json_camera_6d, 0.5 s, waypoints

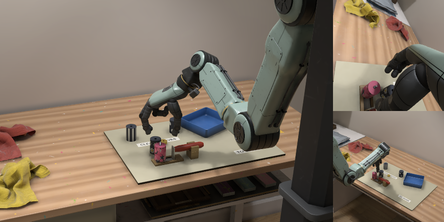R -15 60 1784, -2 90 43, -98 -11 18, 65, tips 20 14 149, 30 98 150, 8 98 150, -13 48 79. Base. Camera 933, 2 -91 -42
{"arm": {"position": [-0.015, 0.060, 1.784], "rotation": [-0.210, 0.416, -0.885, -0.977, -0.111, 0.179], "gripper": 0.065, "thumb": [0.020, 0.014, 0.149], "index": [0.030, 0.098, 0.150], "middle": [0.008, 0.098, 0.150], "ring": [-0.013, 0.048, 0.079]}, "base": [0.000, 0.000, 0.000]}

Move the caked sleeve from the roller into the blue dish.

{"arm": {"position": [-0.018, 0.074, 1.778], "rotation": [-0.235, 0.406, -0.883, -0.972, -0.126, 0.201], "gripper": 0.065, "thumb": [0.020, 0.015, 0.149], "index": [0.030, 0.098, 0.150], "middle": [0.008, 0.098, 0.149], "ring": [-0.013, 0.048, 0.079]}, "base": [0.000, 0.000, 0.000]}
